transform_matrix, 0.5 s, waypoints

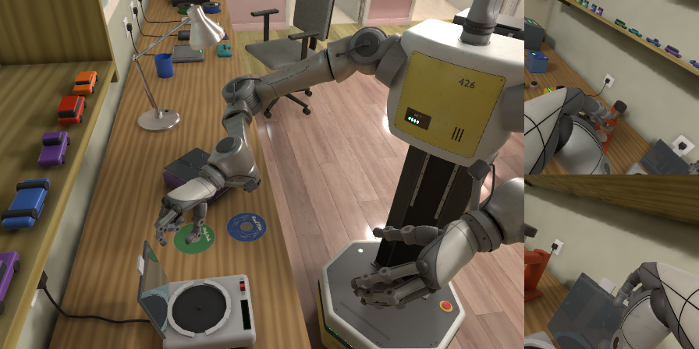R 760 -247 953, 53 13 -84, 85 -10 52, 31, tips 14 18 123, 17 83 124, 7 47 80, -11 44 72. L 628 122 1114, 28 -83 -48, -94 -34 4, 104, tips 9 10 133, 25 -112 135, 7 -113 135, -11 -113 131. Camera 1035 274 1600, -56 -54 -63, -70 71 1
right matrix: 0.018 0.850 0.527 0.760 0.986 -0.102 0.130 -0.247 0.164 0.517 -0.840 0.953; gripper: 0.031; thumb: 0.014 0.018 0.123; index: 0.017 0.083 0.124; middle: 0.007 0.047 0.080; ring: -0.011 0.044 0.072
left matrix: 0.195 -0.938 0.285 0.628 -0.435 -0.343 -0.832 0.122 0.879 0.039 -0.475 1.114; gripper: 0.104; thumb: 0.009 0.010 0.133; index: 0.025 -0.112 0.135; middle: 0.007 -0.113 0.135; ring: -0.011 -0.113 0.131

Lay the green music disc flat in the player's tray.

right matrix: 0.194 0.961 0.195 0.638 0.969 -0.219 0.115 -0.347 0.153 0.167 -0.974 0.854; middle: 0.007 0.047 0.081
left matrix: 0.195 -0.938 0.285 0.628 -0.435 -0.344 -0.832 0.121 0.879 0.038 -0.476 1.114
